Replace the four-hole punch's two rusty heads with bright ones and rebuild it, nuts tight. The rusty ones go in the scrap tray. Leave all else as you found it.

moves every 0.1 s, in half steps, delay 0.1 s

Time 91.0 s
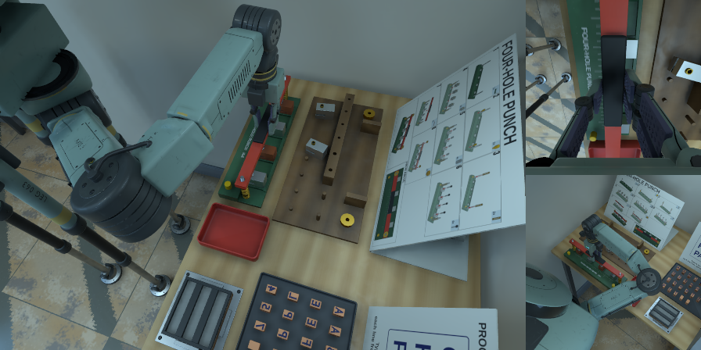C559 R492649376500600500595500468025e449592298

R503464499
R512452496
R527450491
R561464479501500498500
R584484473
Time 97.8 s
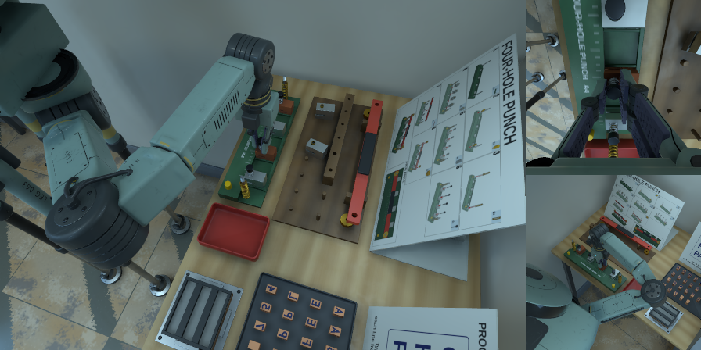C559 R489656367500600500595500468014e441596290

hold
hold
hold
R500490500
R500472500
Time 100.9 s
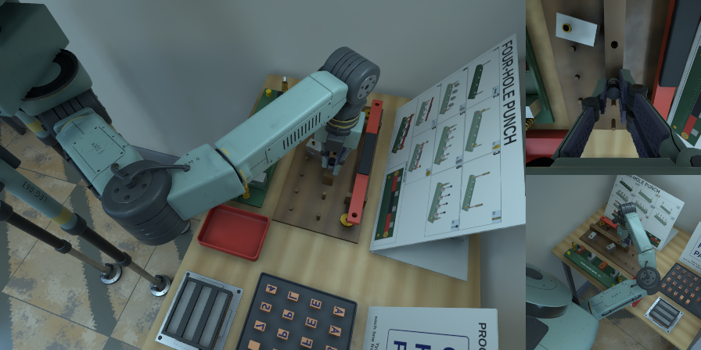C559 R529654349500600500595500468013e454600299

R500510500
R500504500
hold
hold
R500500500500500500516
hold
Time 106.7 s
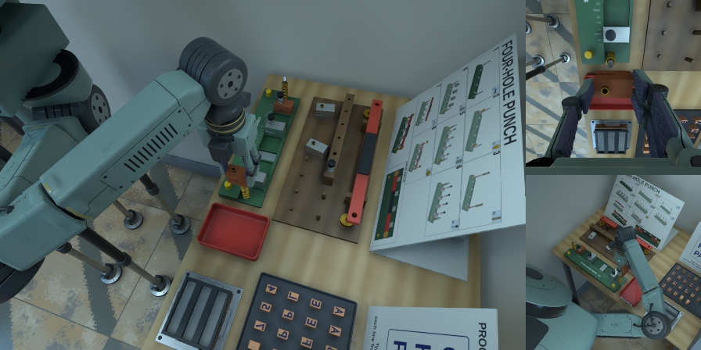C559 R477635329500600501595500468047e402594278

R482558450e448514493
R491574477
R497570493
R500544500
R500518500
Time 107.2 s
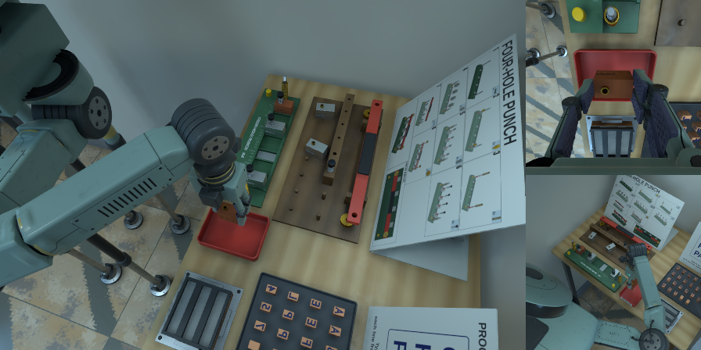C559 R474651319499600500595501468047e395599276

R500502500
hold
hold
R504514505
R508530510
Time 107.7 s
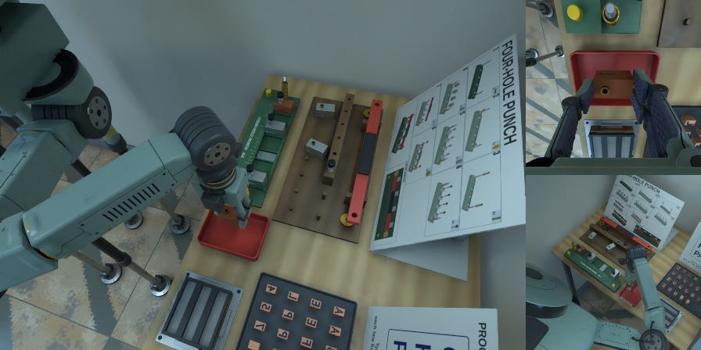C559 R474652319500600500595500468047e395600276

R506540509
R502536501
R500530500
R500520500
R500510500
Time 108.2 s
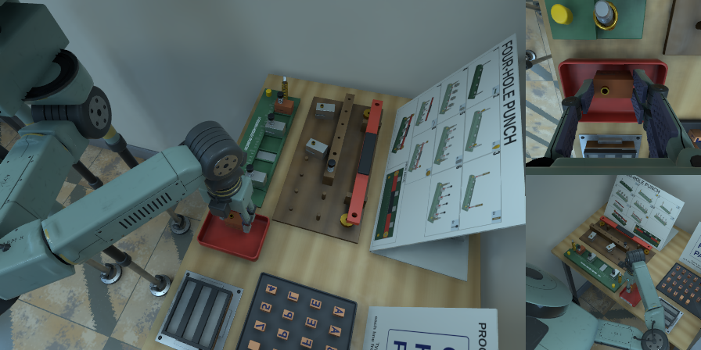C559 R475661320500600500595500468047e397604275

hold
R500500500
hold
R499502502500500500510
R499502502500500500507
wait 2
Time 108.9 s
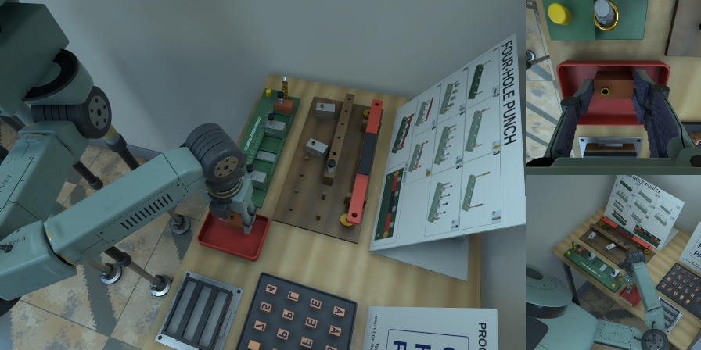C559 R475663321500600500595500468052e397604275

R500494500
R501466498
R501434498
R502412504
R511406512500496500484
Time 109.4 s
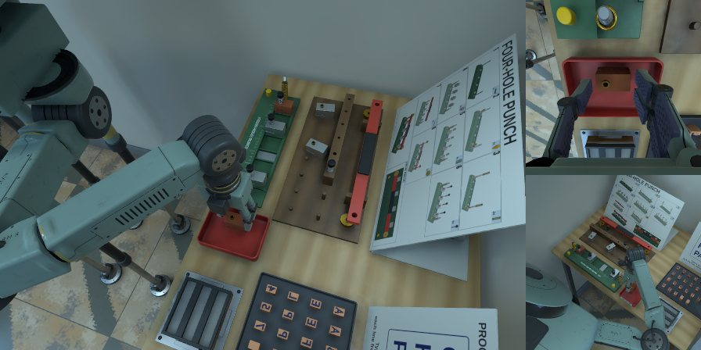C559 R475656320500600500595500468054e397601276

R535432534500474500500
R557460555500452500500
R571484567500440500500
R575494572500440500500
R574500573500442500500
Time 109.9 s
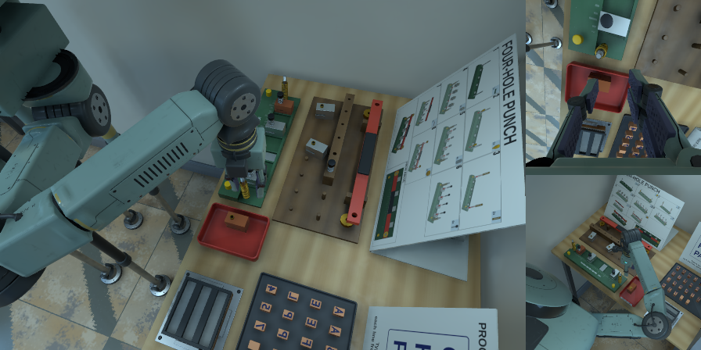C559 R485640331500600500600500497038e413595279

R576502574500440500500
R575502572501440498500
R577500573501440498500
R576500574501440498500
R575502572499442497500
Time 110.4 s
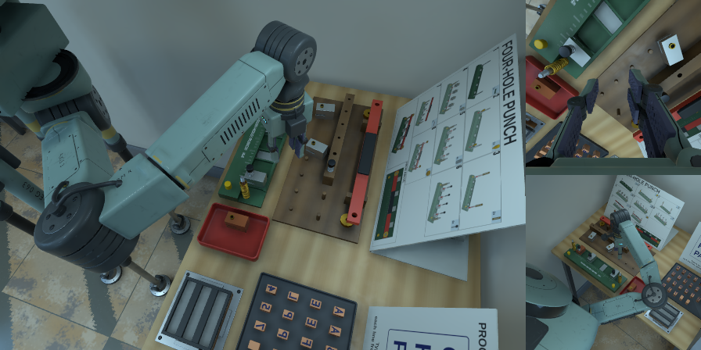C559 R507640352499600500584501554038e445597293

R570510568499442497500
R563518561501448498500
R543534541501466498500
R520544517
R505532503
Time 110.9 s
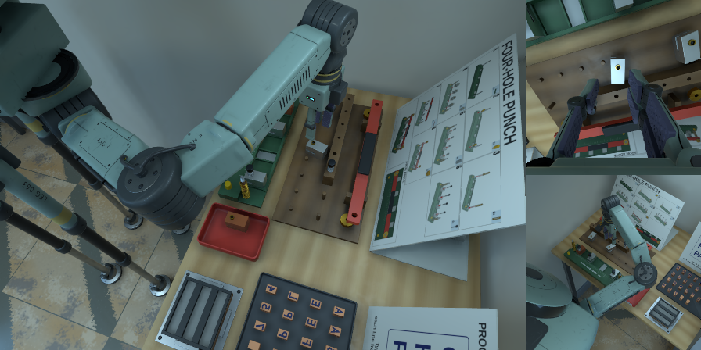C559 R522644367499600500555500583038e459600304

hold
hold
hold
R503520499
R504538500
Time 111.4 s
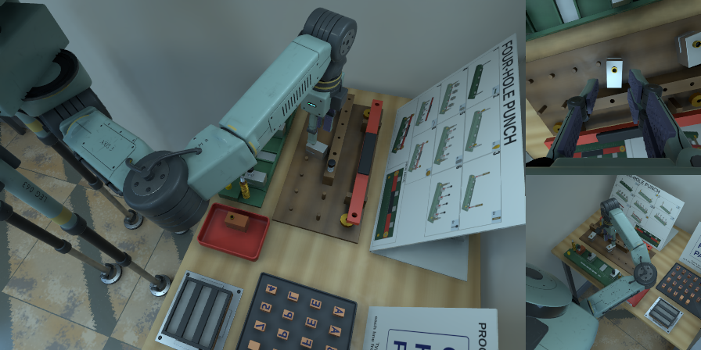C559 R522648367500600500555500584038e459602304

R504546500
R502542501
R500538500
R500534500
R500522500
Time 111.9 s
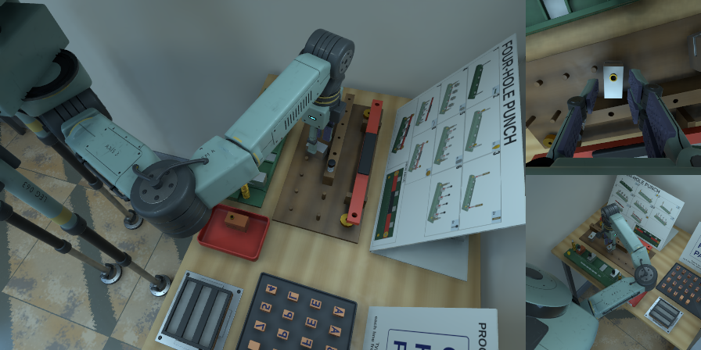C559 R523659367500600500555500583038e460608303

hold
hold
hold
R500500500500500500470
hold
hold
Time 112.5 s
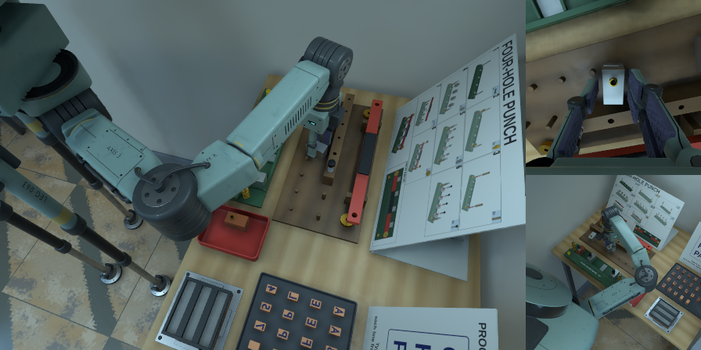C559 R523661367500600500555500583037e460608303

hold
hold
hold
hold
hold
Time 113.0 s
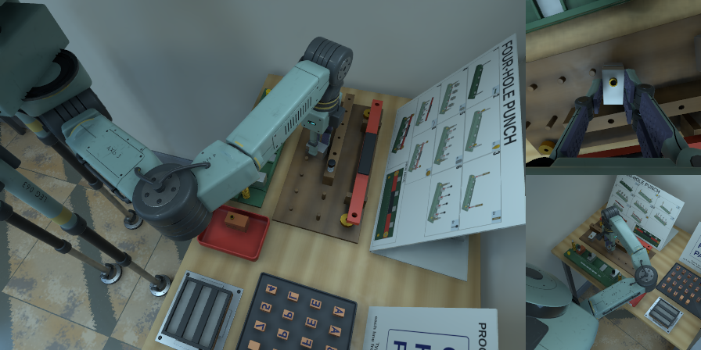C559 R523661367500600500555500583025e460608303

R500480500
R500444500
R494412498500498500500
R479400499500496500500
R453418499500490500500
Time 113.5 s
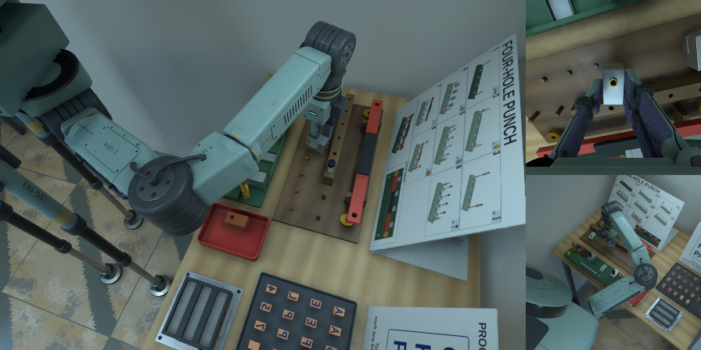C559 R522648367500600500554500584025e459601304

R421454497500482500500
R399484495499476502500e440468457
R387498495499472502500e434470455
R401520496499476502500e446496459
R428554497501484503500e467526467
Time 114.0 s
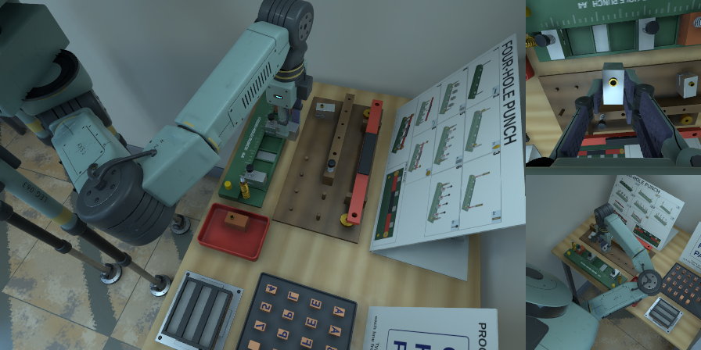C559 R502640366501600500540500592025e447594296

R458574499501490503500
R481572500
R496550500
R500522500
R500504500
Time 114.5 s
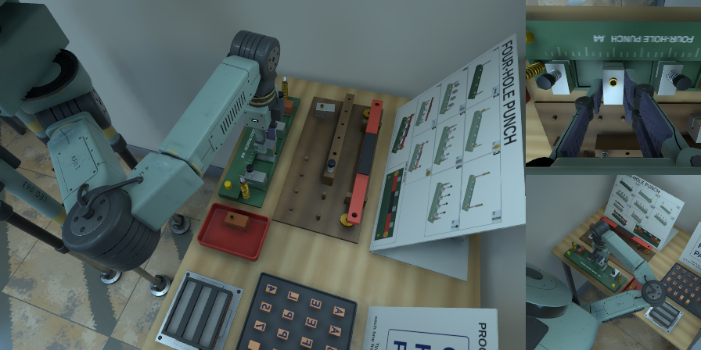C559 R491656366500600500532500595025e443602290

hold
hold
R500508500
R500518500502498501500
R499522502
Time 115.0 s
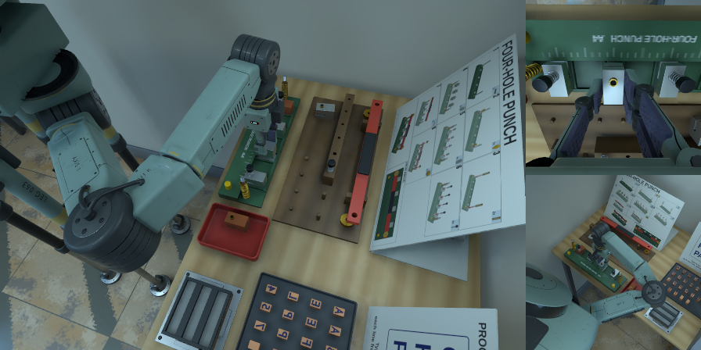C559 R491657366500600500532500595025e443602290

R500520500
R500510500
hold
hold
R500500500500500500510
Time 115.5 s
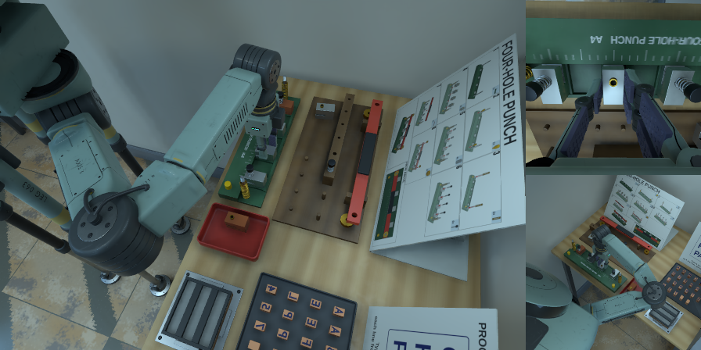C559 R491661366500600500531500595025e443605290

R500500500500500500505
hold
hold
R500480500
R500446500
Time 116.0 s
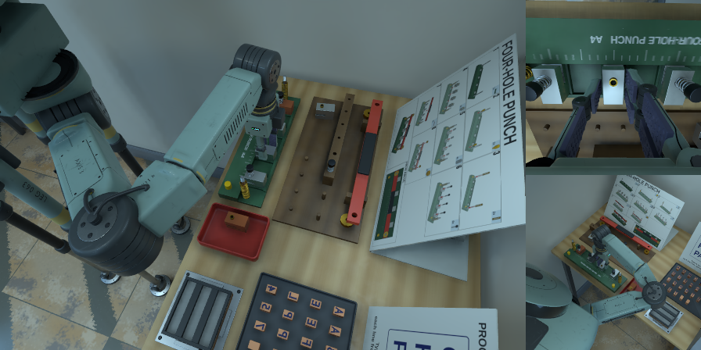C559 R491660366500600500531500595030e443605290

R510426495498514499500
R530428486500538500500
R553452477500562500500
R571478467499584502500
R581494462500598500500
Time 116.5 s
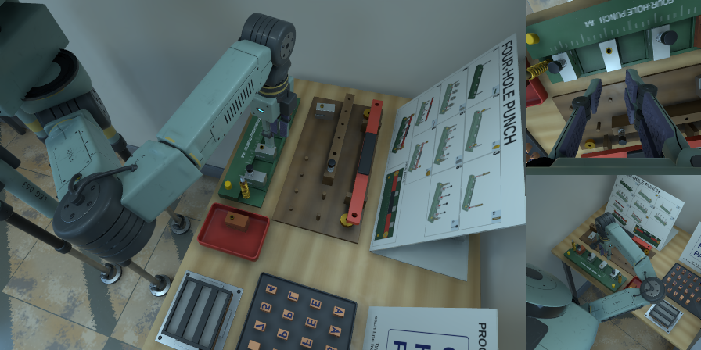C559 R499645362500600500560500580030e443596292

R585500459500602500500
R586502458500604500500
R584500461498602499500
R577500464499594497500
R564500470499578497500
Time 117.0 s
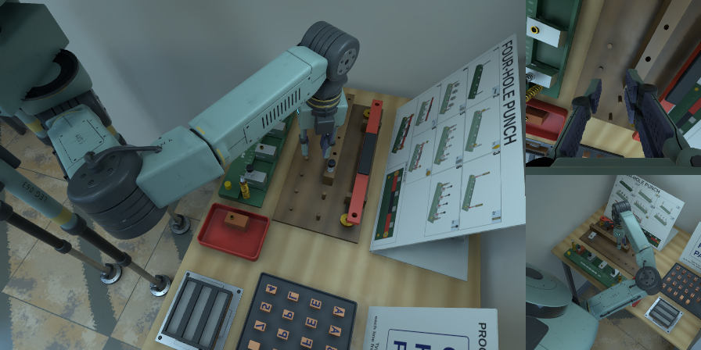C559 R522644352499600500600501499030e448590298

R542502479499552497500
R520502491498524499500
hold
hold
hold
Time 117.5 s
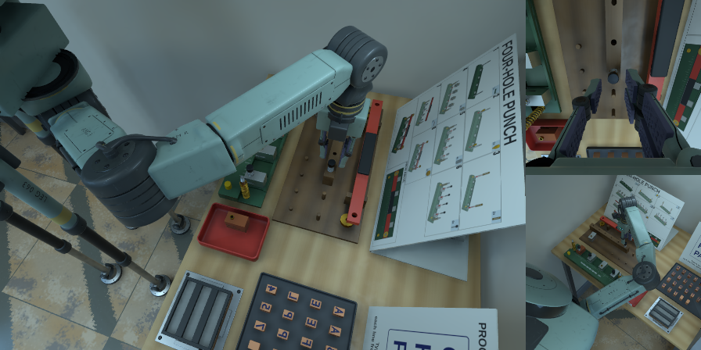C559 R529645349499600500595501468030e452589302

R500522500
R500544500
R498554499
R500544500
R500528500
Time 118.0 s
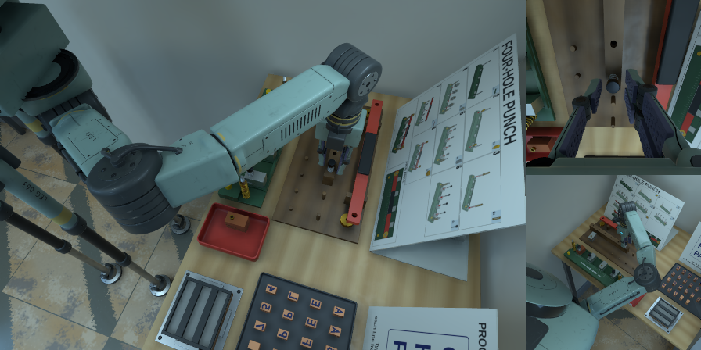C559 R529653348500600500595500468030e452592301

hold
hold
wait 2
R500500500501500498469
hold
hold
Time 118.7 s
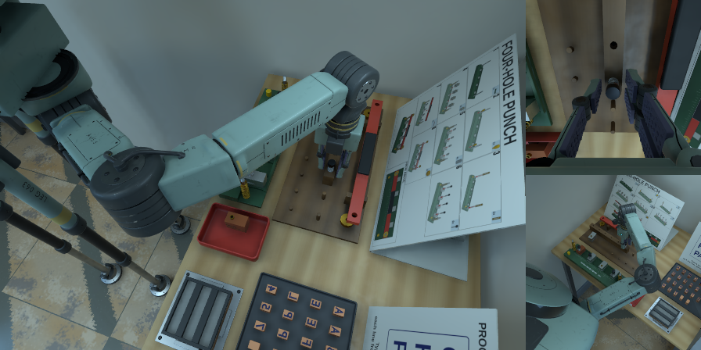C559 R529655349500600500595500468030e453594300

hold
hold
hold
hold
hold
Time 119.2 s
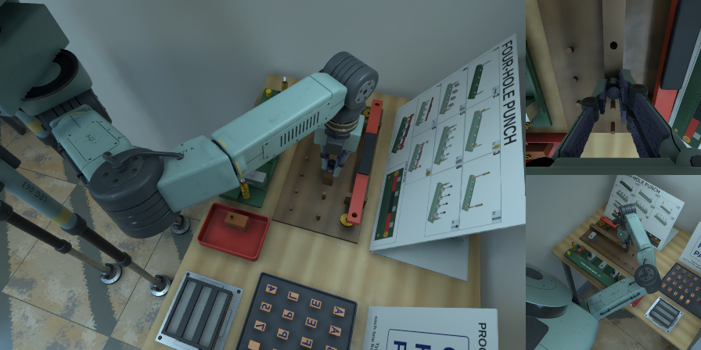C559 R529655349500600500595500468014e452594300

R500496500
R500482500
R497462501
R493442503
R484432506
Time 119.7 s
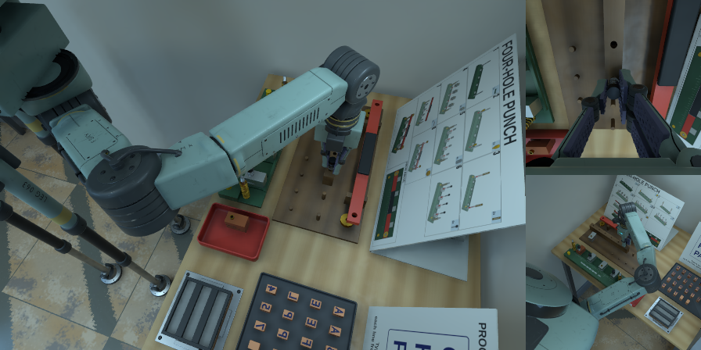C559 R529651349500600500595500468014e452592300

R457446520e481480493
R428468535e473498478
R412488541e467500474
R407496543e465492478
R404500543e465488480
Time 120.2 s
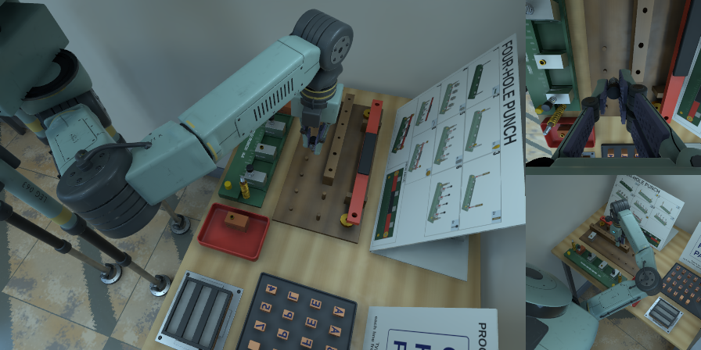C559 R516640355501600500595499468014e446588297

R407502543e470494483
R412510541e486522481
R422518538e495532482
R450532523
R475542510
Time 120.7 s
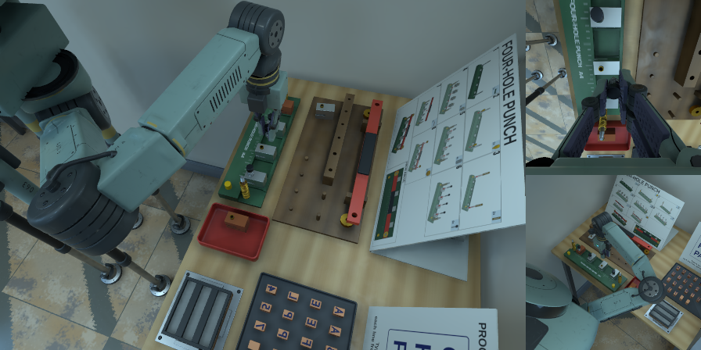C559 R492641365501600500595499468014e439590292

R492532505
hold
hold
hold
hold
R498508499
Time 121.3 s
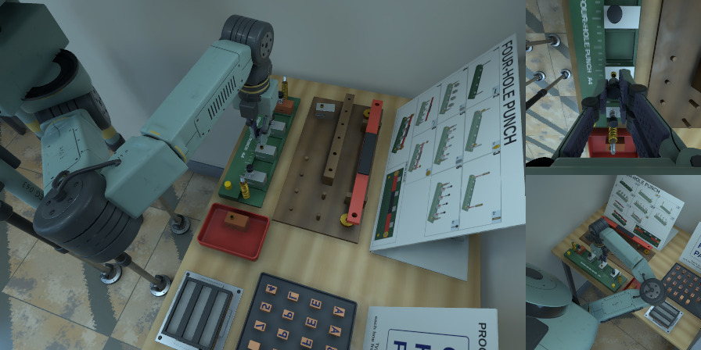C559 R489647367500600500595500468014e439592291

R498516499
R501518498
R501516498
R500516500
R499514502
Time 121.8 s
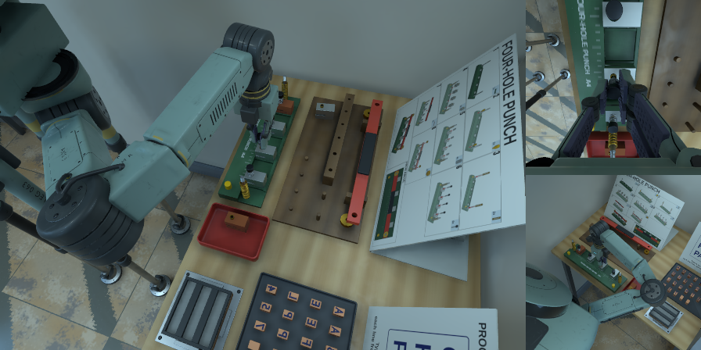C559 R489651366500600500595500468014e440594291

R500508500
R500502500
R500500500
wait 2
R500506500
R500512500
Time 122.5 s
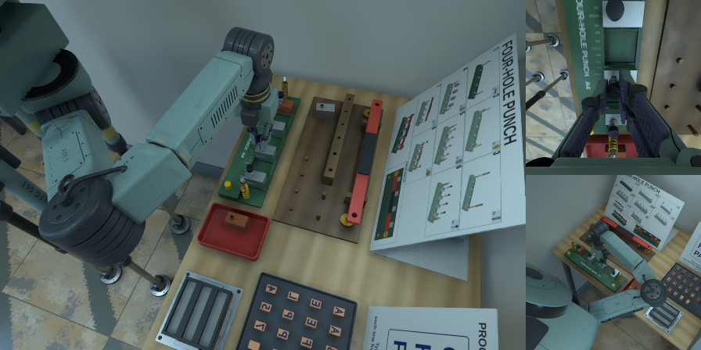C559 R489653367500600500595500468014e440595290

R500514500
R500514500
hold
hold
hold
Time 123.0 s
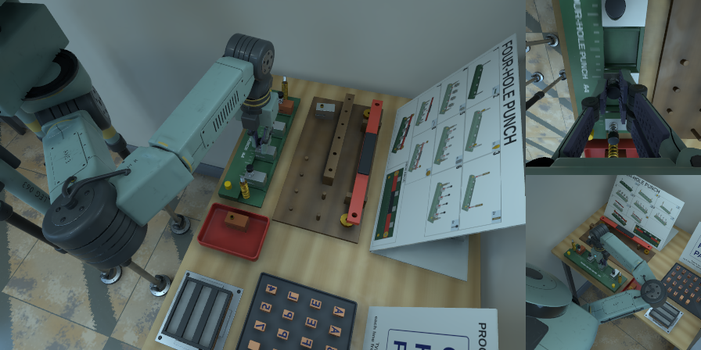C559 R489656367500600500595500468014e440596290

R502500501500500500516
hold
R500500500
hold
hold
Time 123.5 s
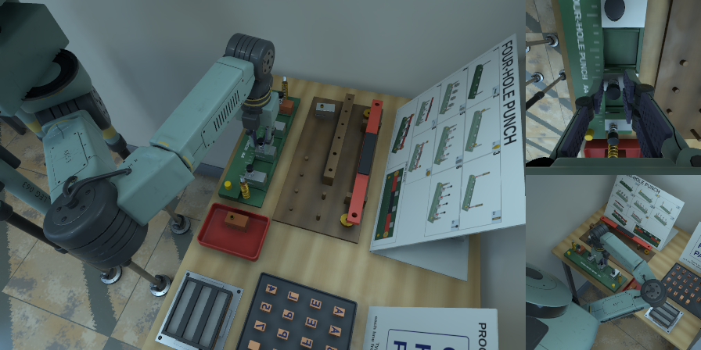C559 R489656367500600500595500468029e440596290

hold
R500484500
R500454500
R504432512
R510428533
